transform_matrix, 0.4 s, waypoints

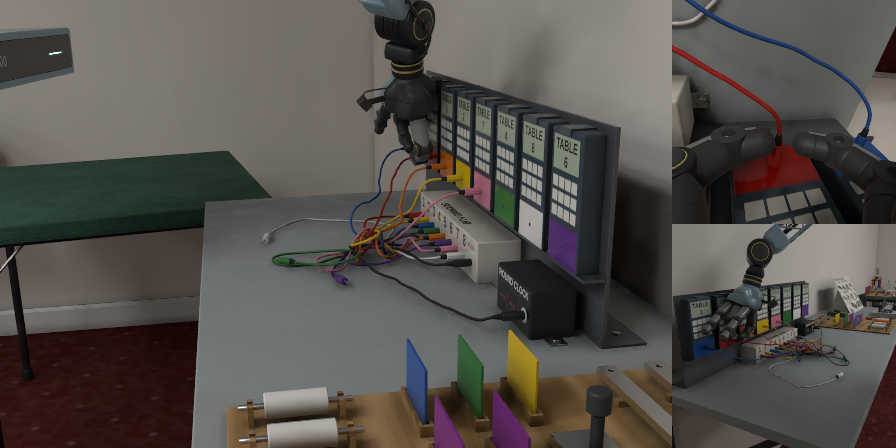R 787 353 120, 7 34 -94, -29 90 31, 14, tips 0 -20 159, 30 118 162, 0 17 159, -30 121 160. Base. Camera 704 -1193 411, -5 96 -27, 100 4 -3
matrix: -0.953 -0.294 0.069 0.787 -0.255 0.905 0.341 0.353 -0.163 0.308 -0.937 0.120; gripper: 0.014; thumb: 0.000 -0.020 0.159; index: 0.030 0.118 0.162; middle: 0.000 0.017 0.159; ring: -0.030 0.121 0.160
base: 0.000 0.000 0.000

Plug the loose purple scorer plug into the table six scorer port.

matrix: -0.953 -0.294 0.071 0.773 -0.254 0.905 0.341 0.349 -0.164 0.307 -0.937 0.138; gripper: 0.017; thumb: 0.000 -0.021 0.158; index: 0.030 0.125 0.156; middle: 0.000 0.019 0.160; ring: -0.030 0.125 0.157
